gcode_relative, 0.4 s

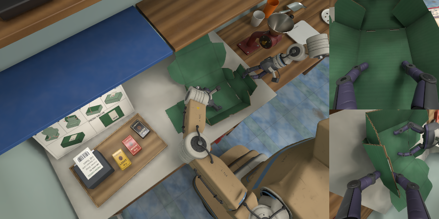R 468 -154 951, 33 51 -79, 43 67 61, 16, tips 0 -16 146, 0 16 146. L 486 8 867, -8 -62 -78, -99 13 -1, 78, tips 0 50 146, 0 -45 146. Base. Camera 249 485 1874, 31 -22 -93, -57 -82 0

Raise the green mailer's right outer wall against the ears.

T1 G91 G1 X-4.6 Y-14.3 Z40.9 A3.4 B13.5 C-12.2 S14.3
T2 G91 G1 X-0.6 Y-0.7 Z0.3 A0.0 B0.0 C0.0 S85.0
T2 M100 (thumb) 0.0 -1.4 1.0
T2 M100 (index) 0.0 -2.5 0.5
